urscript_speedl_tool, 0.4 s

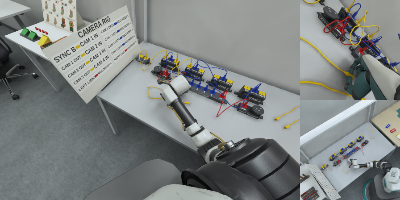R 189 620 507, 9 100 -3, 37 0 93, 0, tips 18 35 106, 20 56 108, 7 45 63, -10 42 56, -22 42 51. Base. Head -29 50. Camera 1402, 2 80 60, 100 -3 0

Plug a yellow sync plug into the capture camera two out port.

speedl(in_tool([0.001, -0.001, 0.003, 0.00, 0.00, 0.00]), a=5)
rq_move(255)
set_thumb([0.000, 0.000, 0.000])
set_index([0.000, 0.000, 0.000])
set_middle([0.000, 0.000, 0.000])
set_ring([0.000, 0.000, 0.000])
set_little([0.000, 0.000, 0.000])
set_base([0.000, 0.000, 0.000])
set_head([0.00, 0.00])
